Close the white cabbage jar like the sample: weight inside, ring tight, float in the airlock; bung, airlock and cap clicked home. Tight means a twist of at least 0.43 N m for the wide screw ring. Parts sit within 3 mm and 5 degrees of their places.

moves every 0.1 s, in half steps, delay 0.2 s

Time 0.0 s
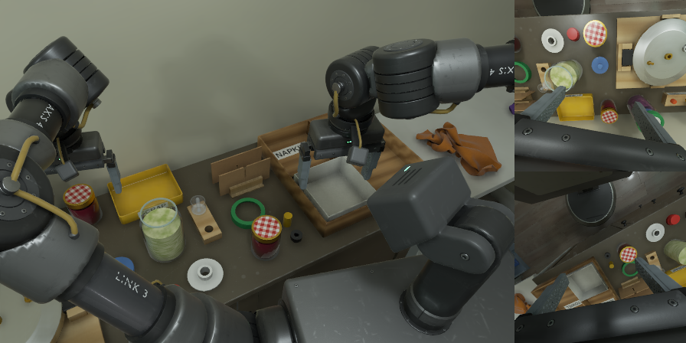C547 R539636371500600500402500478110e608564362 L424647371500600500402500479110e437578308

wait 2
L499500498502500499500
L499498496503502497500
L497498493505504496500
L495496491508504493500
L494496489510506492500e486508464
L493496488513506489500e486512458
L494496485515510488500e483516451
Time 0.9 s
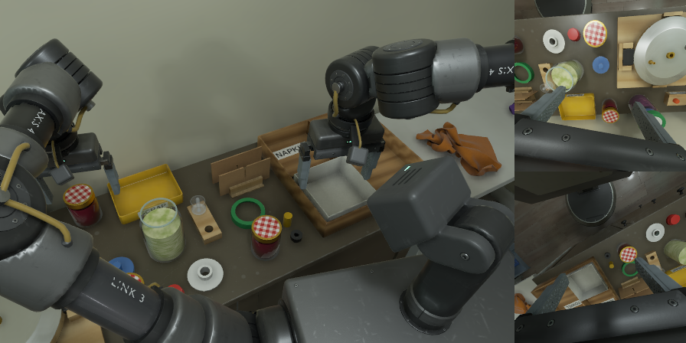C547 R539636371500600500402500478110e608564362 L423647369504600504402504481110e435579303

L495496482518512487500e477524445
L495496482520514486500e473528440
L498498484523516483500e469536437
L501498485527518481500e467544436
L504498488529520480500e465552432
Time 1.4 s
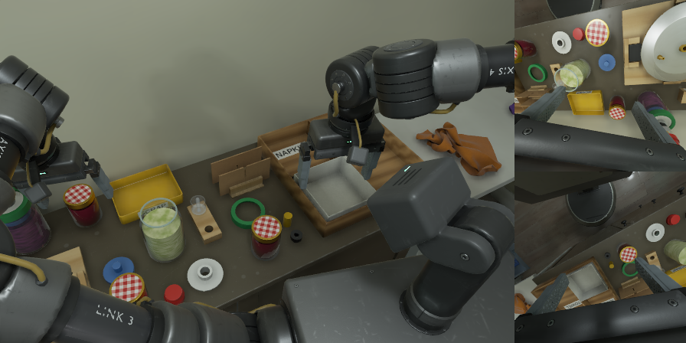C547 R539636371500600500402500478110e608564362 L422646366515597517402516491110e429585290

L507498489533524479500e464558434
L512500493535528480500e462566440
L518500497537530479500e462576444
L525498503542534480500e460584451
L533494507544536481500e461590459
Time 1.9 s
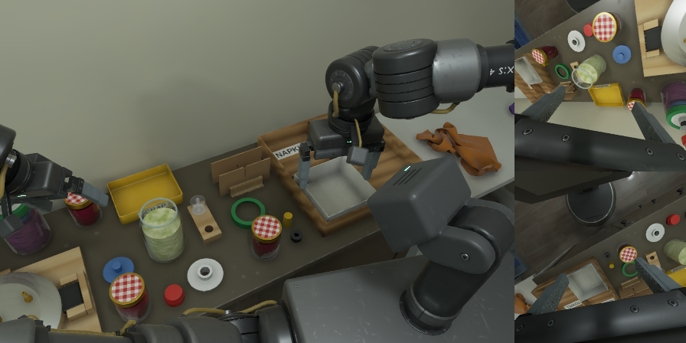C547 R539636371500600500402500478110e608564362 L424646363535586536406531517110e421599275

L540490510547540482500e461596470
L548486514549542483500e461600483
L556484517553546482500e462604495
L560488518546542480500e463602510
L562504517531536475500
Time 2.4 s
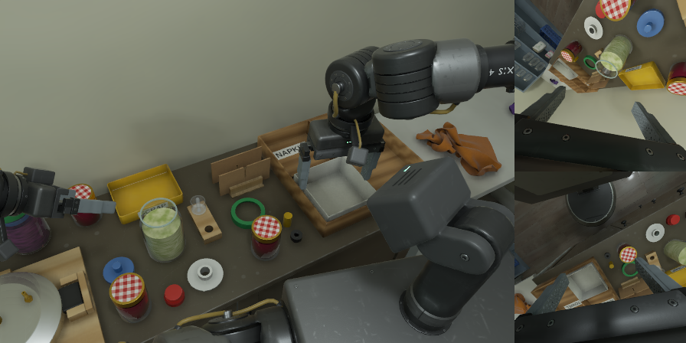C547 R539636371500600500402500478110e608564362 L432644365560562550423530556110e412622269

L567514517517532472500
L572520520508532471500e470586556
L571522529498528471500e472578573
L565526542485522472500e477570590
L559530554472514476500e482554599
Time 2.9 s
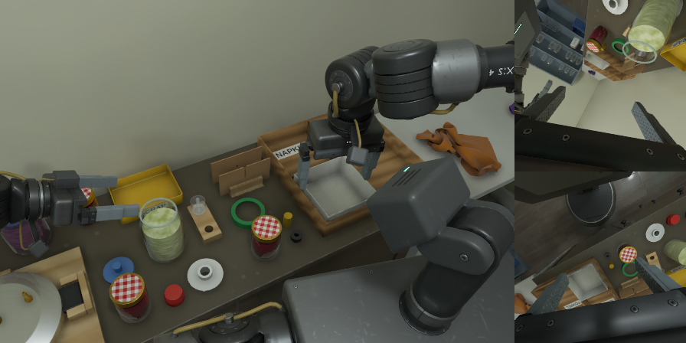C547 R539636371500600500402500478110e608564362 L448646370584537539449529581110e404643279

L563530559466514483500e487536612
L574524560464516490500e498516618
L584520558463516497500e502500623
L584516552462516506500e512480622
L584512545463514514500e519462617
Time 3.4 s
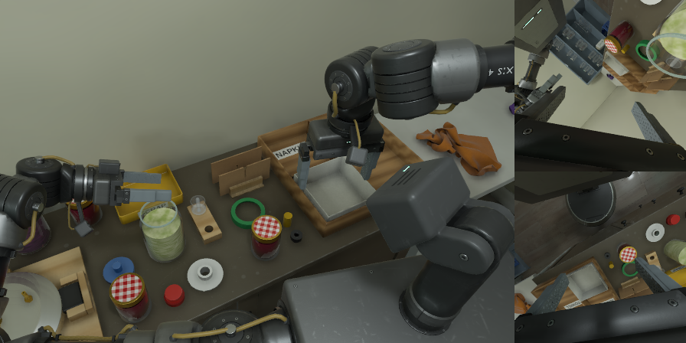C547 R539636371500600500402500478110e608564362 L464652382593530519467555577110e402651306

L581510540464512522500e526444612
L575508534466508528500e533428599
L566508528468506534500e541414591
L555506522470502539500e547406578
L546504519473498542500e553400567
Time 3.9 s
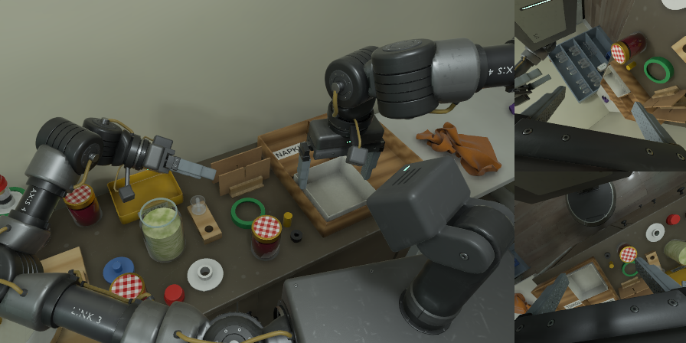C547 R539636371500600500402500478110e608564362 L482655393589546498464571561110e408637331

L534502515477492545500e557398553
L520498514479488546500e560394539
L507496512482484549500e564392527
L496490512486480548500e568392517
L487486511489478549500e569398506
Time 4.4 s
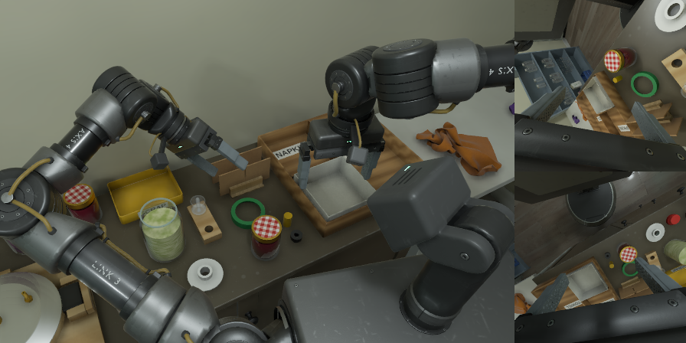C547 R539636371500600500402500478110e608564362 L491656397568573489438565543110e422613344

L478480509492474546500e568406498
L471474507496474544500e569410489
L466470506499472541500e566416481
L465466503500472539500e564422478
L464464501501472536500e561432475
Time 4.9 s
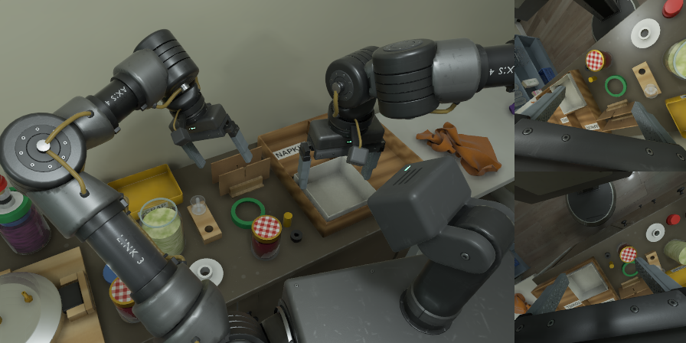C547 R539636371500600500402500478110e608564362 L486652399538592493411539524110e437591343

L463464499504474533500e557440474
L464464496504474528500e551448472
L466466494504476526500e546456474
L467472491502478523500e541464478
L468482489501480519500e532472483
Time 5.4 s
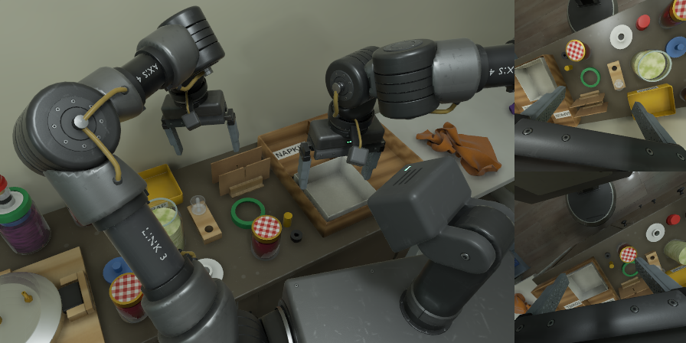C547 R539636371500600500402500478110e608564362 L478643399513599500401513503110e450577337

L472490489499484513500e523482487
L477496490497488510500e516488492
L484498491498492505500
hold
hold
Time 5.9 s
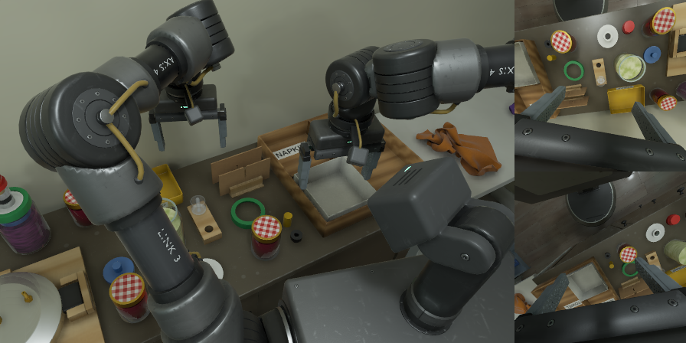C547 R539636371500600500402500478110e608565362 L471640397501600501401501489110e455573333

L500500500
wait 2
R502494499 L500494500
R500482500e500482500 L500482500e503480501
R500464500e500464500 L500464500e503462501
R500450500e500450500 L502450499e503450501
R502446499e501450497 L502446499e504450500
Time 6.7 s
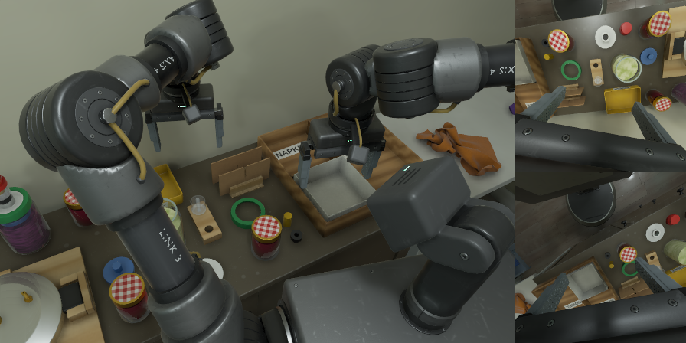C547 R539634371500600500402500478110e608562362 L470638396501600500401501488110e456570333

R502452499e500452500 L502452499e503452501
R500466500e500462504 L500466500e496462501
Le494480502
hold
R500502500
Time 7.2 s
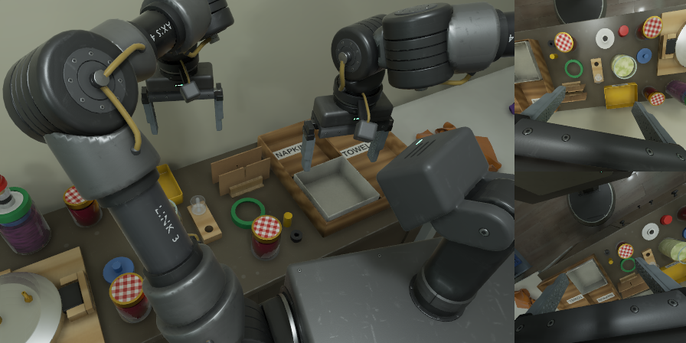C547 R540623371500600500402500478110e608552362 L471627396500600500401500488110e455560333

hold
hold
hold
B496500508
B487500525
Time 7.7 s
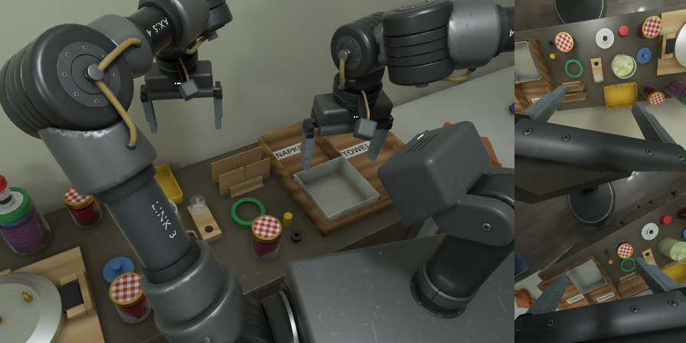C547 R539623371500600500402500478110e608552362 L470627396500600500401501488110e455560333

R499498496 L498500494 B477499544
B471499556
R496496484 B470498558
B474499549
B483499532
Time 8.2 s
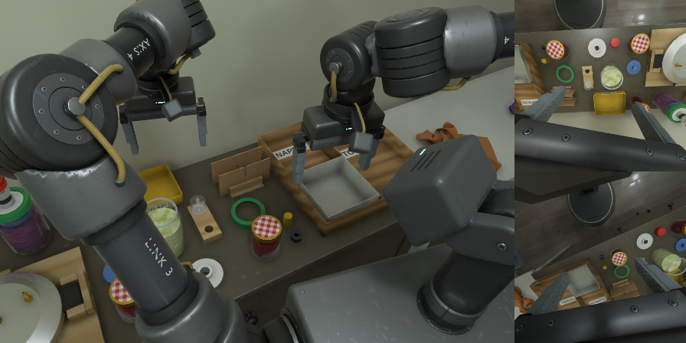C547 R533623359500600500406500466110e601552357 L461628375501600500403500476110e454560306

L503502514
R505502518 L503502518
hold
hold
L501498491
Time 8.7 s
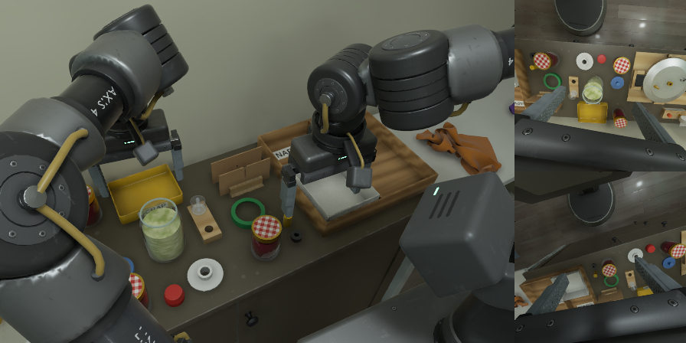C547 R530623351500600500409500459110e598552355 L457628362500600500405500468110e455560296

hold
hold
hold
hold
hold
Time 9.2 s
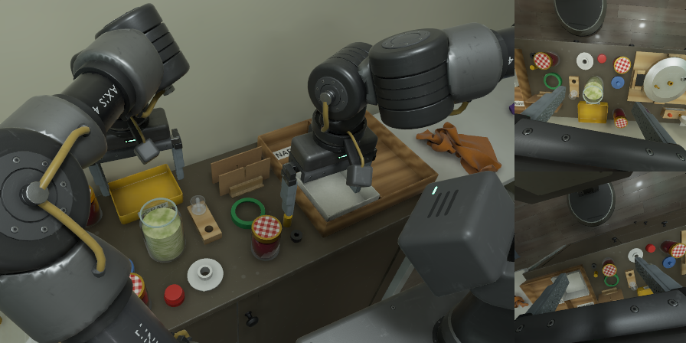C547 R530623350500600500409500459110e598552355 L457627361500600500405501468110e455560296

hold
L493516498500504500460
L482540505500508500460
L469572508500514500460
L457592510500516500460
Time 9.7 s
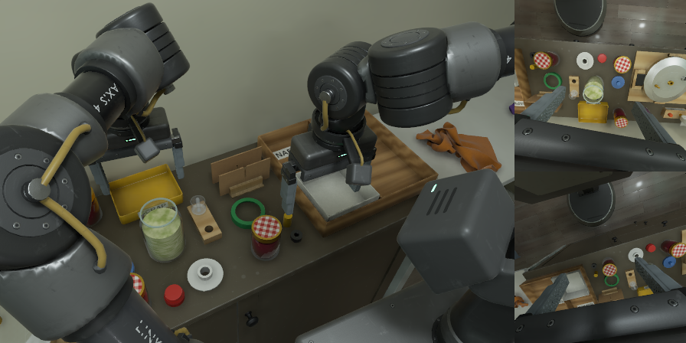C547 R530623350500600500409500459110e598552355 L456629361500600500405500470106e452562297

L452604510500518500460e446548514
L452606510500520500500e441556520
L454606509500520500500e439564521
L455606511502520499500e440570523
L453606511501520502500e442576522
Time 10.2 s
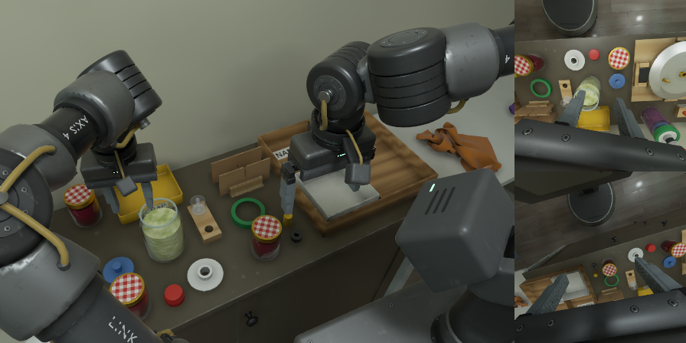C547 R529623350500600500409500459110e598552355 L446651363501600500401500483044e439574301

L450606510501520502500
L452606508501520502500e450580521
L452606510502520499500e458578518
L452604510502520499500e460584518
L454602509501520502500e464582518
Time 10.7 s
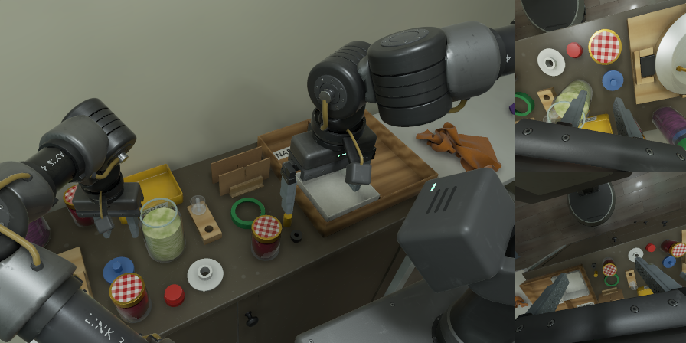C547 R529623351500600500409500459110e598552355 L435677366500600500400500500044e427592306

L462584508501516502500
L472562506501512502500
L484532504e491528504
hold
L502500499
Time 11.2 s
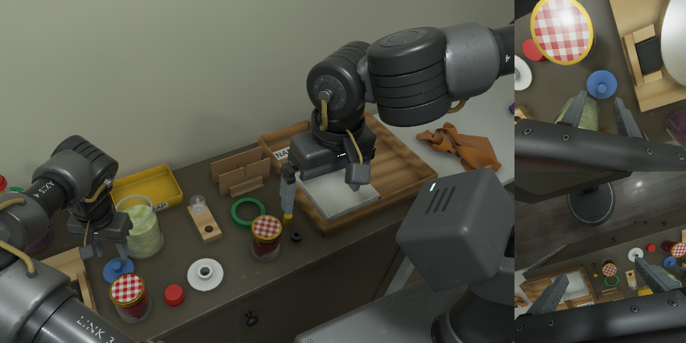C547 R529623351500600500409500459110e598552355 L426697367500600500401500513044e421606310

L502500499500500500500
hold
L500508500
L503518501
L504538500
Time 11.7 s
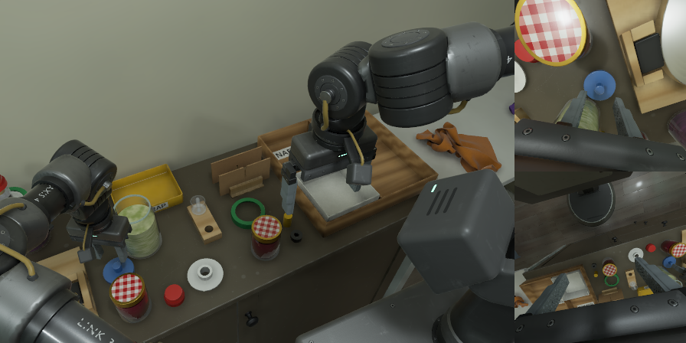C547 R530623350500600500409500459110e598552355 L426698367500600500401500514044e421607310

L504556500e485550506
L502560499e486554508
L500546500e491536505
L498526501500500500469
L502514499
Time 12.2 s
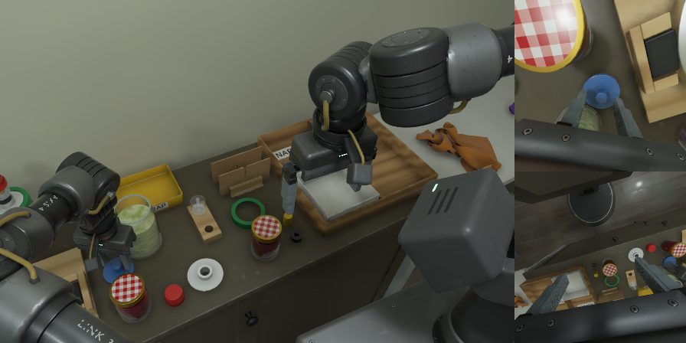C547 R530623350500600500409500459110e598552355 L426708367500600500401500514044e419615311

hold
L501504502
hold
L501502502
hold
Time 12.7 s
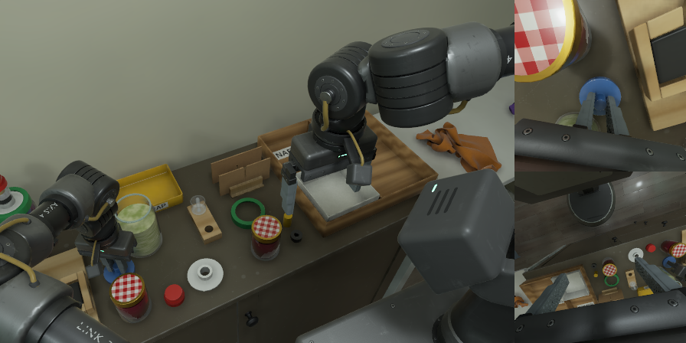C547 R530623350500600500409500459110e598552355 L426710367500600501401500514019e419616311

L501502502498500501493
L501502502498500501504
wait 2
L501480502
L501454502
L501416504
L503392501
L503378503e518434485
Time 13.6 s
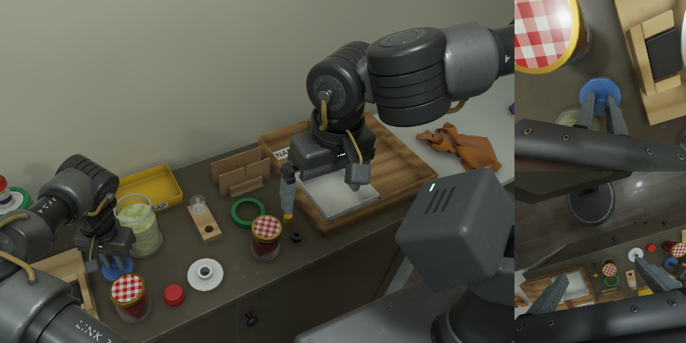C547 R529623351500600500409500459110e598552355 L426703368500600500401500514019e419612310

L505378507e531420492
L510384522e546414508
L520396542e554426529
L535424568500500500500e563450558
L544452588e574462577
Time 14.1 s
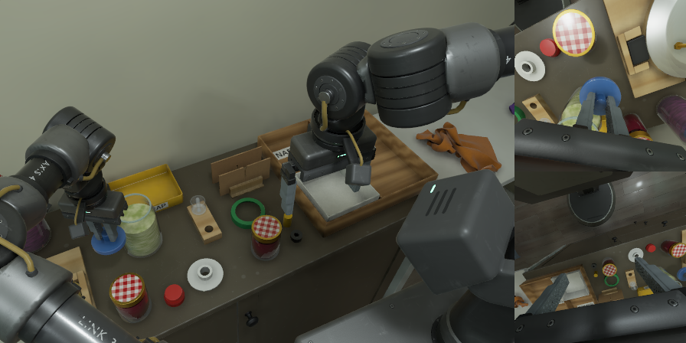C547 R529623350500600500409500459110e598552355 L428676371500600500401500513019e427595311

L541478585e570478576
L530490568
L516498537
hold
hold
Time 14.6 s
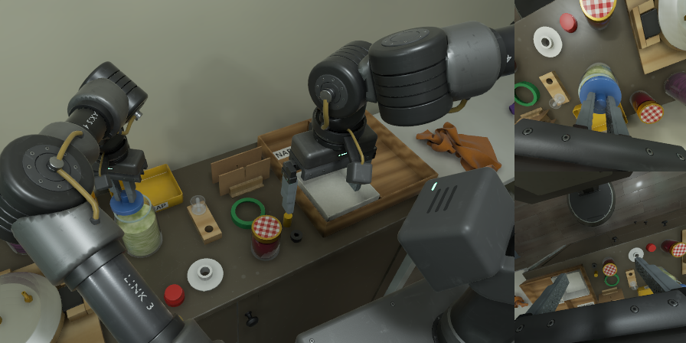C547 R530623351500600500409500459110e598552355 L436669388500600500401500514019e441590326

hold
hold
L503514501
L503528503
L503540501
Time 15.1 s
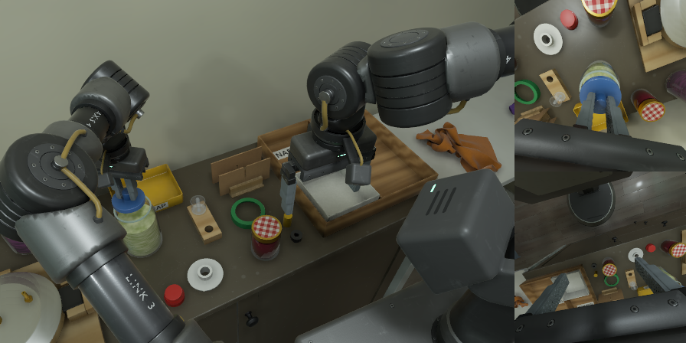C547 R530623351500600500409500459110e598552355 L436670388500600500401500514019e440591326

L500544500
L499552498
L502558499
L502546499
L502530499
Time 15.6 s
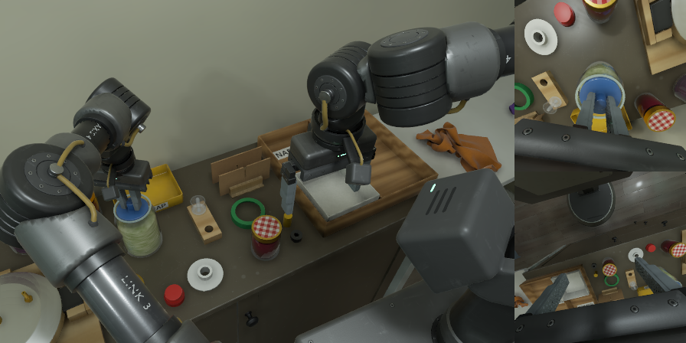C547 R529623350500600500409500459110e598552355 L436681388500600500401500514019e437597327

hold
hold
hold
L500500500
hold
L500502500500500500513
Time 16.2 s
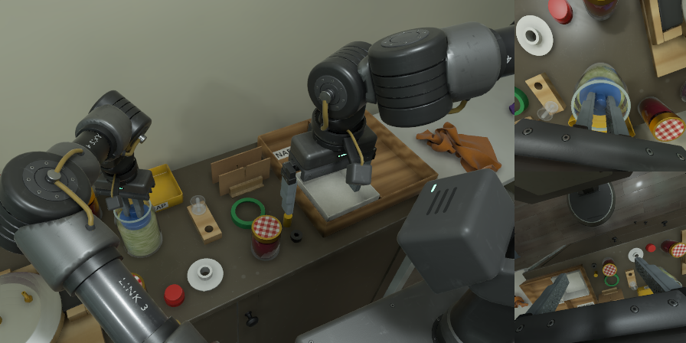C547 R530623350500600500409500459110e598552355 L436685388500600500401500514019e436600327

hold
hold
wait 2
L500498500
hold
hold
